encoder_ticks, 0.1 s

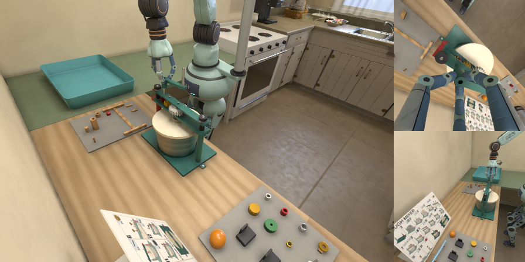R joints -22 13 107 7 53 -84, 405 195 296, -3 13 -99, -19 97 13, 15, tips 0 -14 145, 13 8 146, -14 9 145. Torso joints 306. Base. Camera 828 817 661, -55 -53 -64, -74 67 7
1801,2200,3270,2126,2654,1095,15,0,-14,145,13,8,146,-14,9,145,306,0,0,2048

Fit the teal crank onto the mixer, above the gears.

1805,2202,3268,2133,2661,1059,0,0,0,137,-16,-5,124,15,-3,124,306,0,0,2048
